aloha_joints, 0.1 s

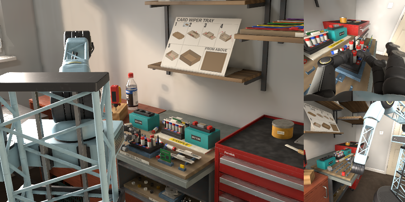R joints -18 73 3 91 -60 93 -102, 624 -47 950, -20 -97 -12, -98 20 -1, 12, tips 0 -20 175, 30 98 175, 0 16 178, -30 100 175. Torso joints 666. Base. Camera -934 -416 1633, 94 16 -31, 16 -99 -4
[-0.310, 1.270, 0.044, 1.593, -1.044, 1.631, -1.779, 0.08, 0.000, -0.020, 0.175, 0.030, 0.098, 0.175, 0.000, 0.016, 0.178, -0.030, 0.100, 0.175, 0.666, 0.000, 0.000, 0.000]

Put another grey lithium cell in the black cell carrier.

[-0.310, 1.270, 0.044, 1.593, -1.044, 1.631, -1.779, 0.00, 0.000, -0.020, 0.175, 0.030, 0.098, 0.175, 0.000, 0.016, 0.178, -0.030, 0.100, 0.175, 0.666, 0.000, 0.000, 0.000]
